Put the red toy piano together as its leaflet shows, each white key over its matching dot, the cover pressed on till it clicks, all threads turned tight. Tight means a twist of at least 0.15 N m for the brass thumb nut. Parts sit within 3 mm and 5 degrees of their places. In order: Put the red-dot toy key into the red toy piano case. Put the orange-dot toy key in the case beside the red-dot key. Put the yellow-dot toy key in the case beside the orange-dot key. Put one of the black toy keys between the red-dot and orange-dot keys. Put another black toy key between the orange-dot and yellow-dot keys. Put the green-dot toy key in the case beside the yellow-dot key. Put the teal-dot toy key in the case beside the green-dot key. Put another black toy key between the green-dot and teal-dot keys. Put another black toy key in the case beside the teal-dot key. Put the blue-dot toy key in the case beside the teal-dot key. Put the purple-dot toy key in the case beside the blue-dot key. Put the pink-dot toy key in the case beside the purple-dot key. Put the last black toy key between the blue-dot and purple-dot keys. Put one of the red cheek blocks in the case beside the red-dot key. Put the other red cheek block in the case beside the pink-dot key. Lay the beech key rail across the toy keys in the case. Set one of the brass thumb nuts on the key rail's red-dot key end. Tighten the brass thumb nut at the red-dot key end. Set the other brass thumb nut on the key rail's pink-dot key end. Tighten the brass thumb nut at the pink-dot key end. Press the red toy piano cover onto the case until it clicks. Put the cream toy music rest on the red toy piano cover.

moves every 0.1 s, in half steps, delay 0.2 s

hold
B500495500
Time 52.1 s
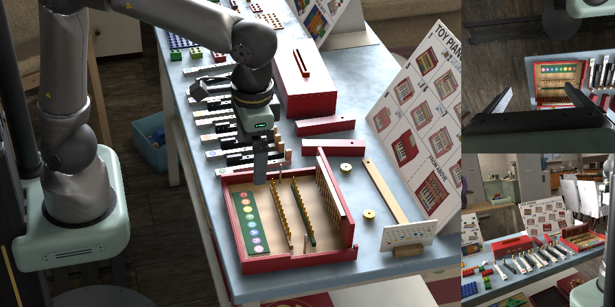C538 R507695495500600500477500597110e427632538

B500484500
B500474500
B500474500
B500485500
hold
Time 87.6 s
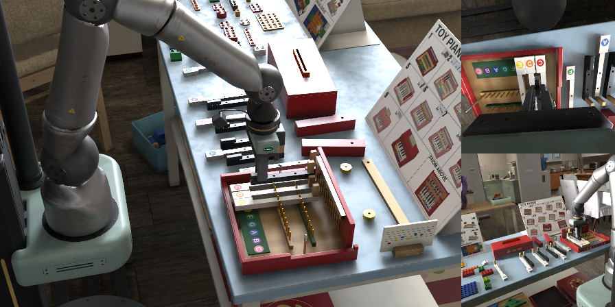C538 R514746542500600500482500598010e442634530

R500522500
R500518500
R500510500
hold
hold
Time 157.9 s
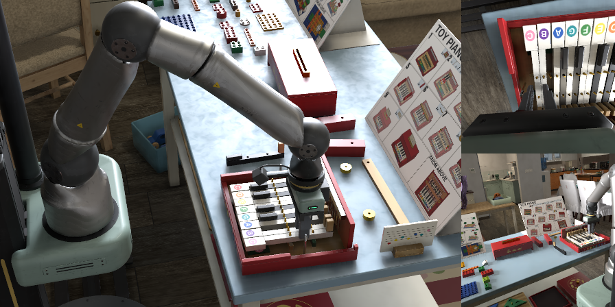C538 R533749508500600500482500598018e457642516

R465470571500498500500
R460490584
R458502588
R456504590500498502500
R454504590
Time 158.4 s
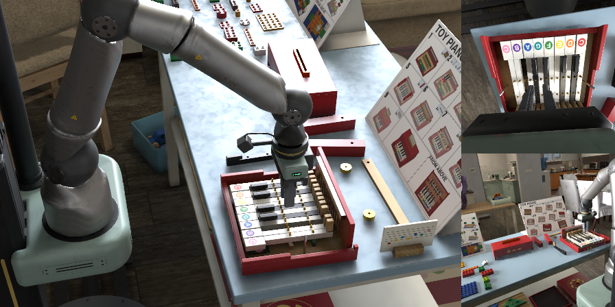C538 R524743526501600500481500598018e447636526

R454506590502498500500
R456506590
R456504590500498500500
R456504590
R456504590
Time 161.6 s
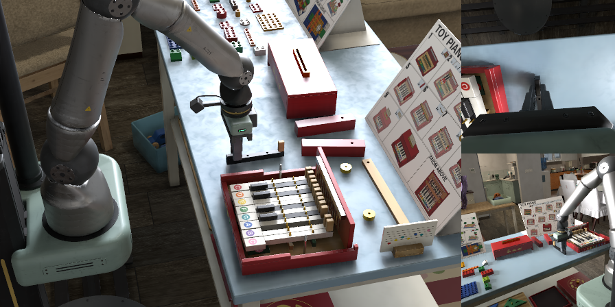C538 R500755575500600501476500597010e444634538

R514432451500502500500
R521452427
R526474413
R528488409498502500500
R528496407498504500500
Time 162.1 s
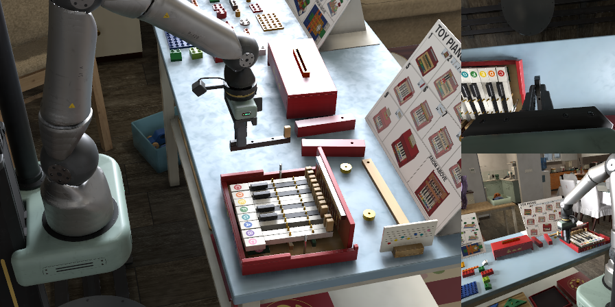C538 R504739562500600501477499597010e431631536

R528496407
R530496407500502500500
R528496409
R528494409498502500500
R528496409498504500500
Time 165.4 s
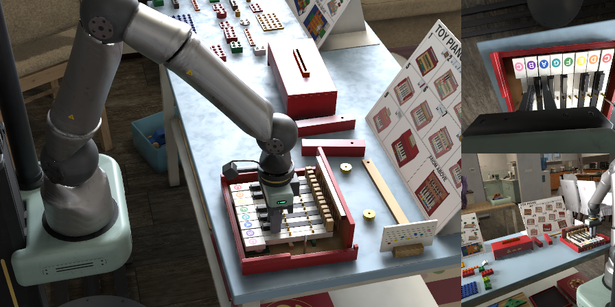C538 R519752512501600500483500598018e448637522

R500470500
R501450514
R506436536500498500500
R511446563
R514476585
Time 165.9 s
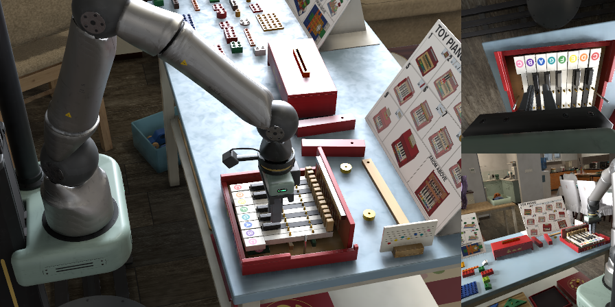C538 R520741516501600500482500598018e443635525

R516502597500498502500e514504511
R518508599
R522508599500498500500
R528510599
R534510596
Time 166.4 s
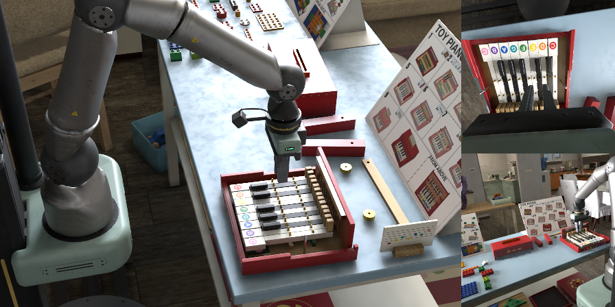C538 R525740542500600499480501598018e447636530

R538510594
R542508594502498500500
R546508590
R548508588
R552508586500498498500
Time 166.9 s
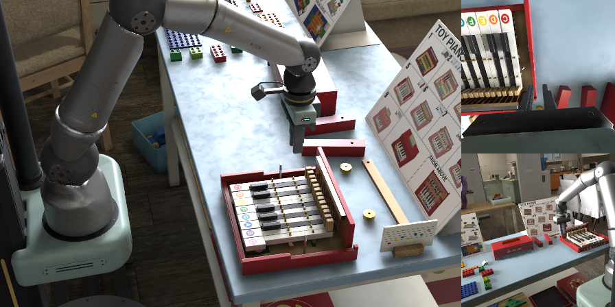C538 R536742568500600500480500598018e462642536

R556508585
R559508583500498500500
R559508583
R558508585
R557510581
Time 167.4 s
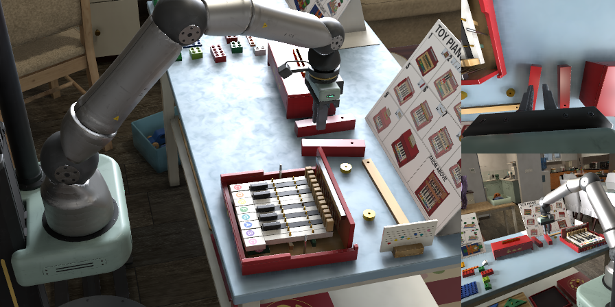C538 R551744592500600500478500598018e479655547

R553514572
R540518556502498498500
R523522533
R509516514
R504508506500500500500
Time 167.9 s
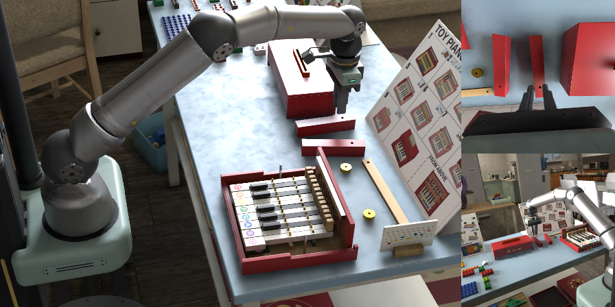C538 R563748609500600500477500597018e490670559

hold
hold
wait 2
R500500498500500500521
hold
R500500500
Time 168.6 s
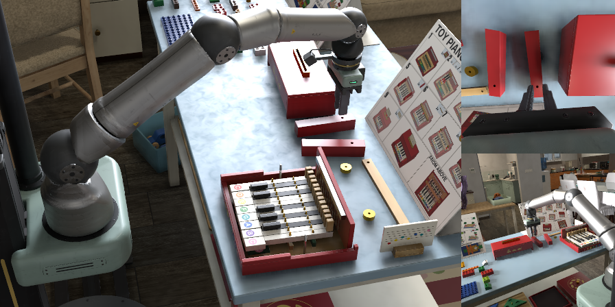C538 R564749609500600500477500597018e490671560

hold
hold
hold
hold
hold
R500502500
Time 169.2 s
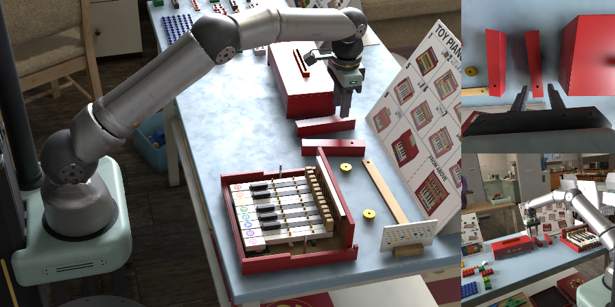C538 R564749609500600500477500597039e490671560

R504514498
R506526496
R504528496e510510492
R502524498
R500514500
hold
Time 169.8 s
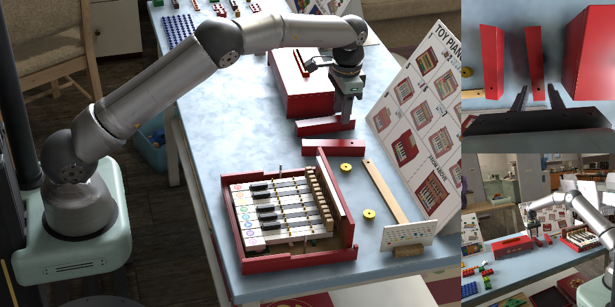C538 R565754609500600500477500597039e492673560

R500500500
hold
R500500500
hold
hold
R500498502
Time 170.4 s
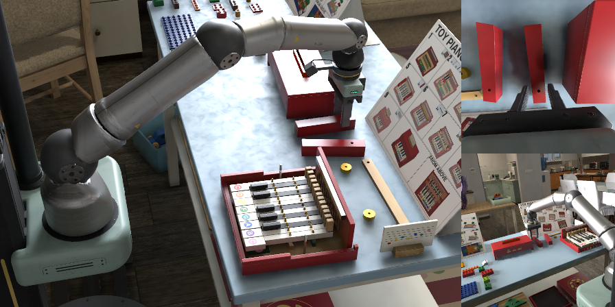C538 R565756609500600500477500597039e492674559

hold
R500500500
hold
hold
R500500500500500500461
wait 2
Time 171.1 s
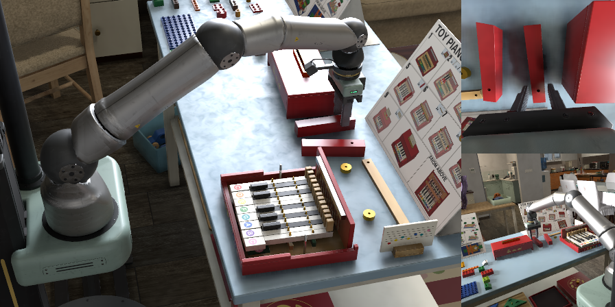C538 R565756609500600500477500597027e492674559

hold
R498488500
R498468498
R485456479
R464458450
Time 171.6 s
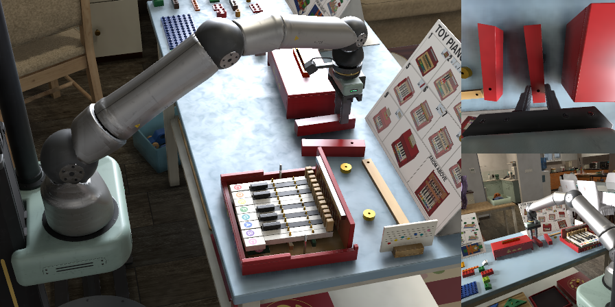C538 R564754609500600500477500597026e492673559

R447460428
R439468419500502500500
R439476417
R439478417500502502500
R440478417
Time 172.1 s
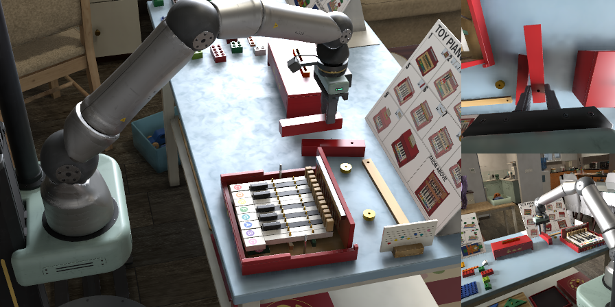C538 R551743590501600500478500598026e477653546

R440476417500502502500
R440476417
R438476417498502502500
R439480419498504502500
R445484424
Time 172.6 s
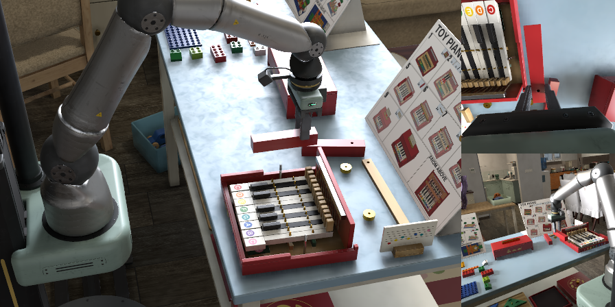C538 R533737567501600500480500598026e457639536

R457494440
R473508465
R489514483
hold
hold
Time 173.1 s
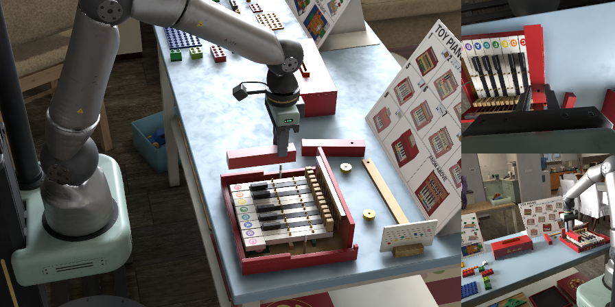C538 R524736553500600500481500598026e446635533

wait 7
R500502500
hold
hold
hold
R502504500
R502508500500502500500
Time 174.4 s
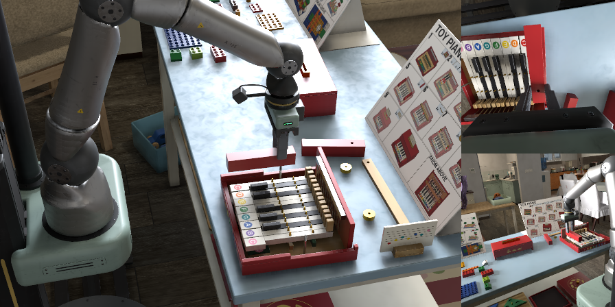C538 R524737553500600500481500598026e446635533

R502512500502502502500
R502514498502500504500
R504516498502500504500
R502516498502500504500
R502516498
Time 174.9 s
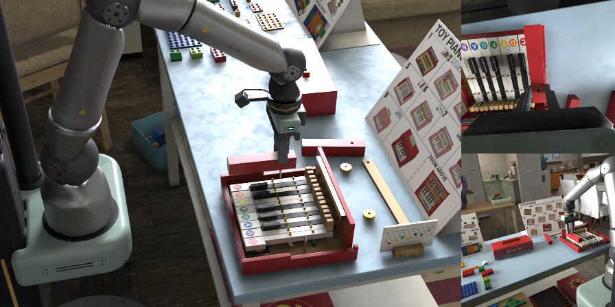C538 R524740553498600501482499598026e450636532

R500516500
R500518500
R500518500498500500500
R500516500
R500514500498500500500
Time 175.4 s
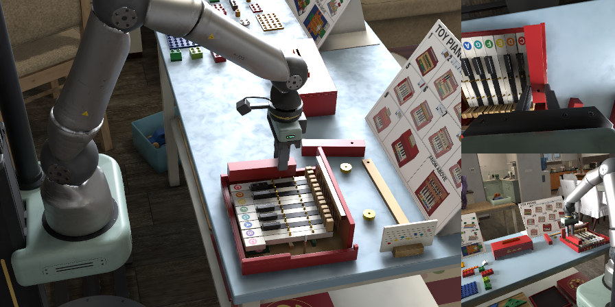C538 R524745553497600501482498598026e453638532

R500508500
hold
hold
R500506500500500498500
R498510502500500496500
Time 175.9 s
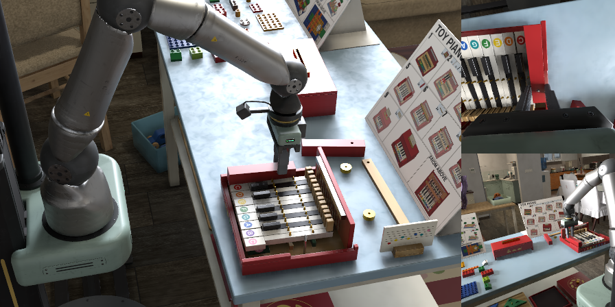C538 R524747553497600500482499598026e454638532

R498514502498500496500
R500516502
R502516500
R500514500
R500508500502500498500
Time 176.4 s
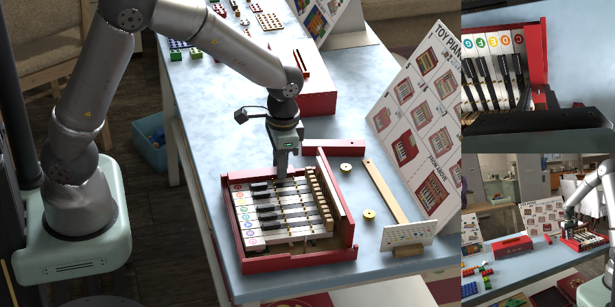C538 R524751553499600499482500598026e454638533

hold
R500500500500500500500
hold
hold
R500500500500500500510
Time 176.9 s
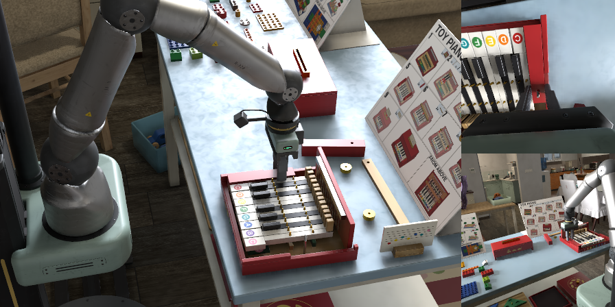C538 R524752553500600500482500598026e455639532

R500500500500500500508
hold
hold
R500490500
R500470500
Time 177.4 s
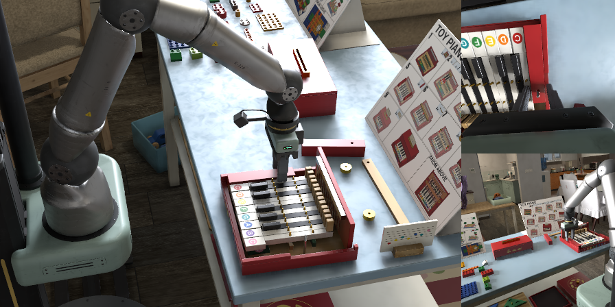C538 R524752553500600500482500598034e455639532

R505454512500504500500
R519444535500508500500e494498504
R538456554500512500500
R559490563500514500500
R577514565500512500500
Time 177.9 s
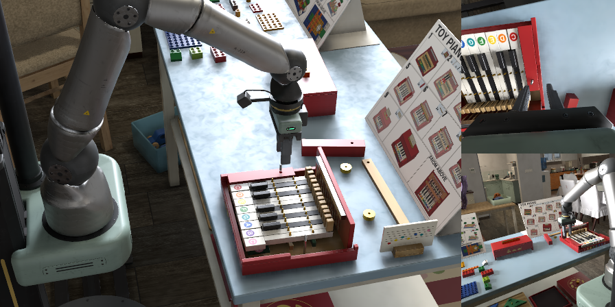C538 R527741558500600500486500599034e452637533

R586516560500510500500
R590512554500508500500
R592512550500508498500
R590514548500508498500
R584514546500506498500
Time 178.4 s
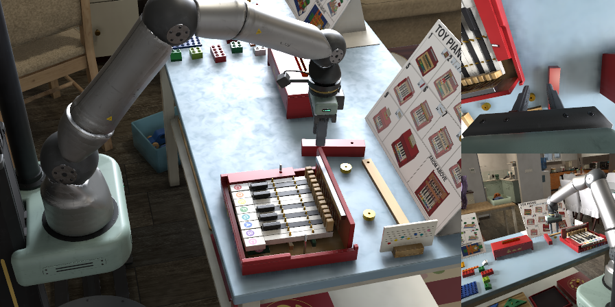C538 R549744575499600500496500600034e472648539

R569518535500504498500
R539522520
R518520509502502498500
R506512500
R502502498500500500500
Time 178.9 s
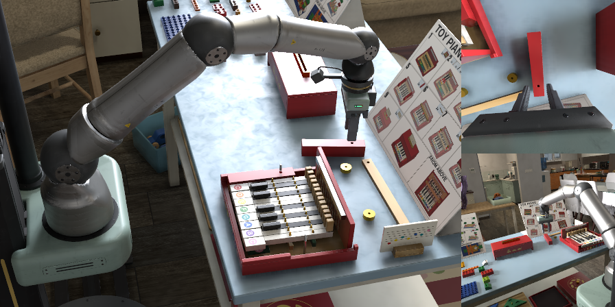C538 R567749584500600500501500600034e488664547

hold
hold
hold
R500500500500500500505
hold
hold
